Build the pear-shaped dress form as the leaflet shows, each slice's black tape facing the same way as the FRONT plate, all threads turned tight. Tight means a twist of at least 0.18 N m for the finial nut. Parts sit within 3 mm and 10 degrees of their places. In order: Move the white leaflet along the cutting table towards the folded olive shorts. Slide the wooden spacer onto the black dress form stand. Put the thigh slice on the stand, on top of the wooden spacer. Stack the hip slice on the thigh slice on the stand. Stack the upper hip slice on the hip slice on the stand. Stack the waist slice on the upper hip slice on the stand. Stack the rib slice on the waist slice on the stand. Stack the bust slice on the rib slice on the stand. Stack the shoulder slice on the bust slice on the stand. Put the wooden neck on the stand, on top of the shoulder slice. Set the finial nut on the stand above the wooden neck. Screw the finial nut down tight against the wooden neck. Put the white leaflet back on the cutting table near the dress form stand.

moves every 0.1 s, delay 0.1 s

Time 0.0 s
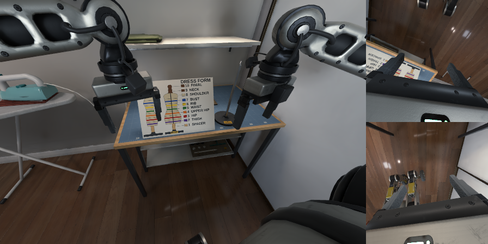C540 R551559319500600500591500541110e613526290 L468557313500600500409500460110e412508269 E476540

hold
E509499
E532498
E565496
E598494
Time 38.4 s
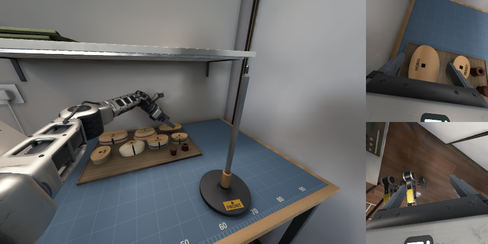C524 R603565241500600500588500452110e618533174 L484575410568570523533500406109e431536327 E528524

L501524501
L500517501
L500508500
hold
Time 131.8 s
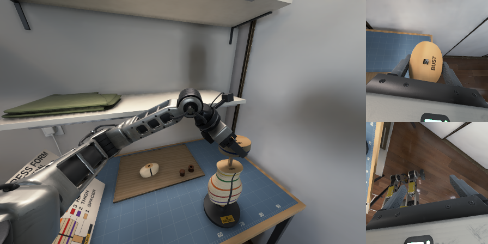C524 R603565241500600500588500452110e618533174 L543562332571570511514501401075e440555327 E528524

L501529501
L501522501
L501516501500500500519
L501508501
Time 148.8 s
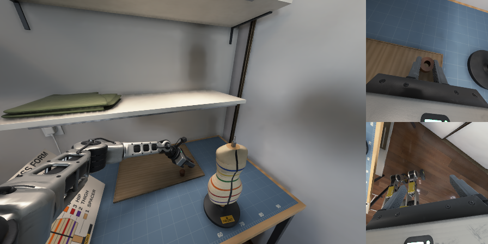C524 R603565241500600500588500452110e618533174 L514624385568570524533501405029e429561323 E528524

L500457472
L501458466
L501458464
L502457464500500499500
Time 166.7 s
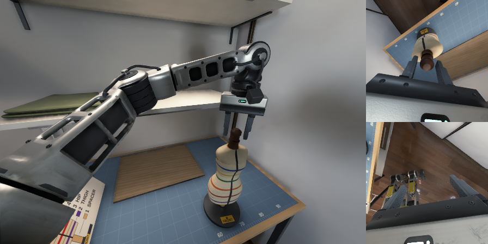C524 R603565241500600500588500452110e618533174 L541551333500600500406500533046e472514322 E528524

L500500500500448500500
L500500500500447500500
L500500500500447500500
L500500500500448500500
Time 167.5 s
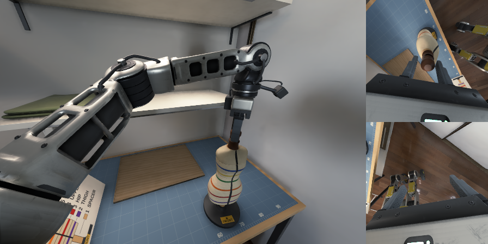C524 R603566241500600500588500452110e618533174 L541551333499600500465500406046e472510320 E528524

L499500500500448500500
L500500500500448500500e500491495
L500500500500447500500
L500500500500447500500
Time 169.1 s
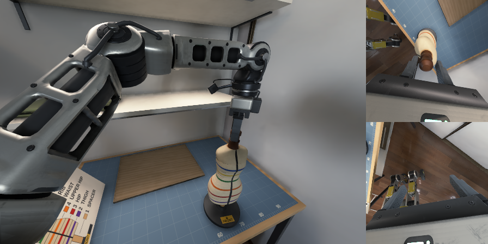C524 R603565241500600500588500452110e618533174 L541551333500600500540500592046e472497312 E528524

hold
L501499501500504500500
L500499501500523500500
L501499501500542499500
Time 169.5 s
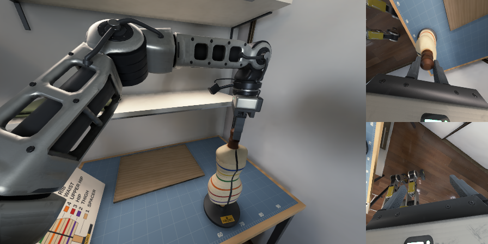C524 R603565241500600500588500452110e618533174 L541550333499600499532501595031e473496312 E528524

L501499501500552499500
L500500502501554500500e498506505
L501500502501554500500
L501500502500555500500
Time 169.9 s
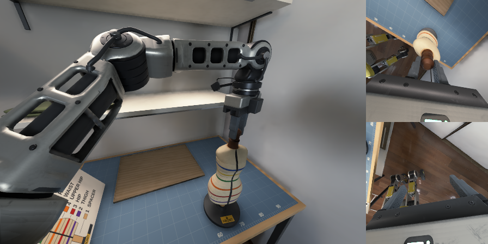C524 R603565241500600500588500452110e618533174 L541550333500600500584501554031e472499314 E528524

L501500502500555500500
L501500502500554499500
L501500502500554499500
L501500502500554500500
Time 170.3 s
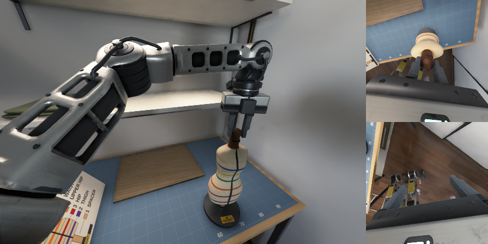C524 R603565241500600500588500452110e618533174 L541550333499600500597500478031e472503317 E528524

L501500502500554500500
L501500501500555499500e499505503
L501500501500555499500
L501500501500554500500
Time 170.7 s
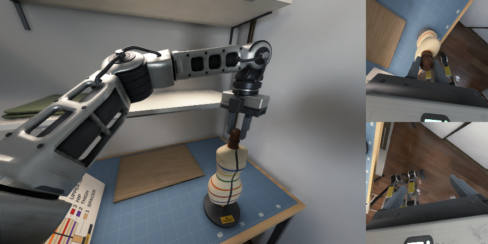C524 R603565241500600500588500452110e618533174 L541550333500600499553500415031e472506318 E528524

L500500501500553500500
L500500501500553500500
L499500502500554500500
L500500502500554500500
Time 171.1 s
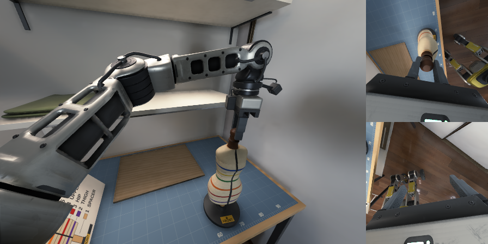C524 R603565241500600500588500452110e618533174 L542550333499600500467500405031e472510320 E528524

L500500502500553500500
L500500502500553500500e499502501
L500500502500553499500
L500500501500554500500
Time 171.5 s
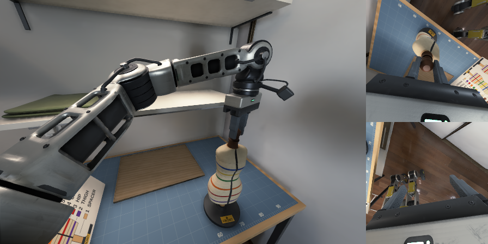C524 R603565241500600500588500452110e618533174 L541550333499600500415499448031e473511321 E528524

L501500502500554500500
L501500502500553500500
L501500502500553500500
L501500501500553500500
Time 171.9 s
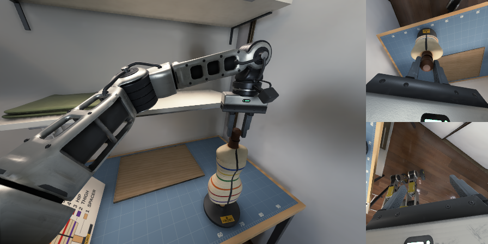C524 R603566241500600500588500452110e618533174 L541550333500600500403500524031e473514322 E528524

L501500501500553499500
L501500501500550499500
L501500501500532500500
L501500501501512500500
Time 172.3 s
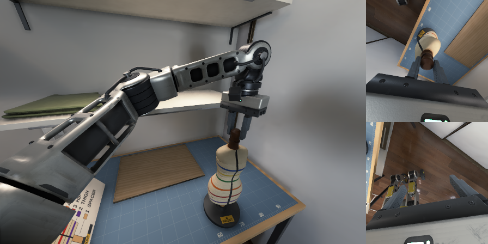C524 R603566241500600500588500452110e618533174 L541550333500600499446500584031e473516322 E528524

hold
hold
L500500501500500500515
L500500501500497500500
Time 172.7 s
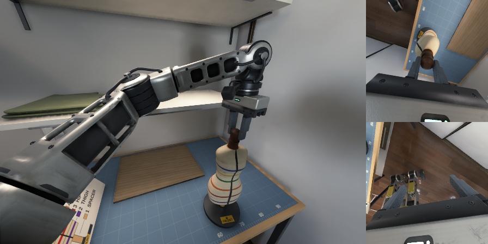C524 R603566241500600500588500452110e618533174 L541550333500600500456500590031e473516322 E528524

L500500500500478500500
L500500500500458500500
L500500500500449500500e498493498
L500500500500447500500
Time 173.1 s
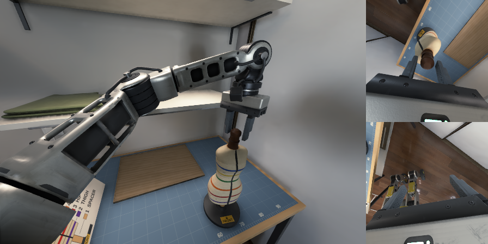C524 R603566241500600500588500452110e618533174 L541550333500600500431500572046e473516322 E528524

L500499500500447499500
L500500500500447499500
L500500500500447500500
L500500500500447500500
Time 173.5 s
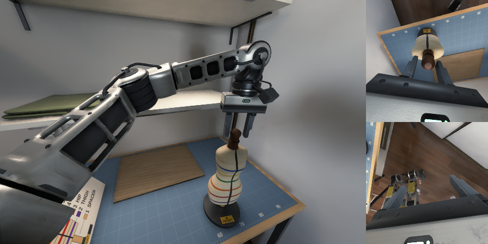C524 R603566241500600500588500452110e618533174 L541550333500600500400500502046e473513322 E528524

L500500500500446500500
L500500500500446500500e499493497
L500500500500447500500
L500500500501447500500
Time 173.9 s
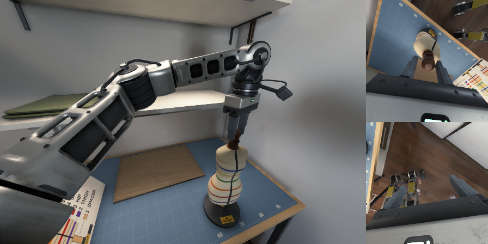C524 R603566241500600500588500452110e618533174 L541550333500600500436500424046e472510320 E528524

L500500500501447500500
L500499500500447500500
L500500500500447499500e499491496
L500500500500447499500
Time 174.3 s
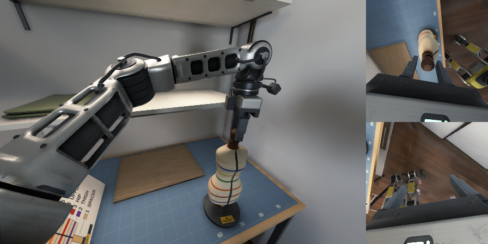C524 R603566241500600500588500452110e618533174 L541550333500600500499500400046e472509320 E528524

L500500500500447500500
L500500500500446500500
L500500500500446500500
L500500500500447500500
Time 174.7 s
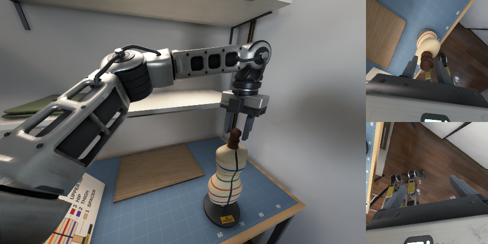C524 R603565241500600500588500452110e618533174 L541550333500600500577500436046e472505318 E528524

L500500500500447500500
L500500500501447500500
L500500499500447500500e501489493
L500500500500447500500
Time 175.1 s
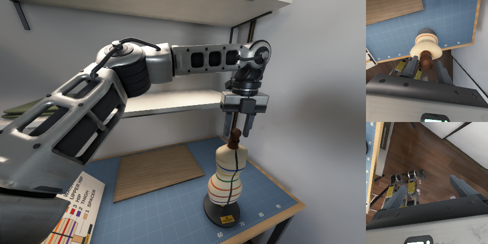C524 R603565241500600500588500452110e618533174 L541550333500600500600500499046e472503316 E528524

L500499500500447500500
L500500500500447500500
L500500500500447500500
L500500500500450500484
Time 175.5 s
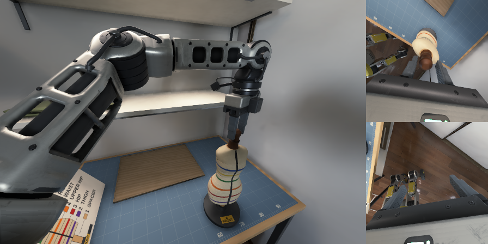C524 R603565241500600500588500452110e618533174 L541550333500600500571500570046e472498314 E528524

L500500500500469500500
L500500501501492500500
L501500502500520500500
L501500502500542500500
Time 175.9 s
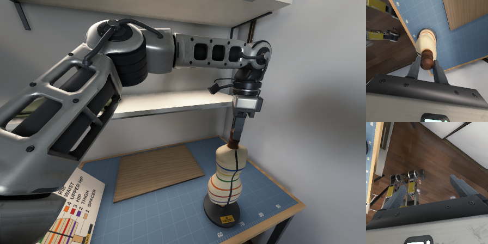C524 R603565241500600500588500452110e618533174 L541550333500600500532500595031e473496312 E528524

L500500502500552499500
L500500502500555500500
L501500502500555500500
L501500502500555500500e499506504
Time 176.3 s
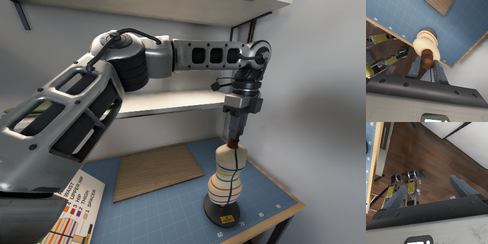C524 R603565241500600500588500452110e618533174 L541550333500600500585501553031e472500315 E528524

L501500502500555499500
L501500502500554499500
L500500502500554500500
L501500502501555500500
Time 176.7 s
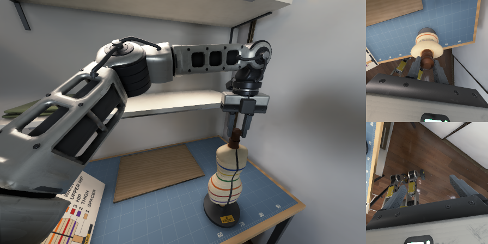C524 R603565241500600500588500452110e618533174 L541550333500600499597500478031e472503317 E528524

L501500501501555499500
L501500501500555499500
L501500501500555500500
L501500501500554500500
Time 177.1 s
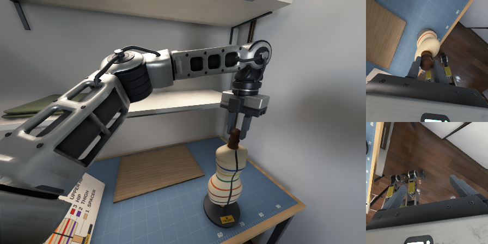C524 R603565241500600500588500452110e618533174 L541550333500600500552500415031e472507319 E528524

L500500501500553500500e500504502
L499500501500553500500
L499500501500553500500
L499500502500553500500
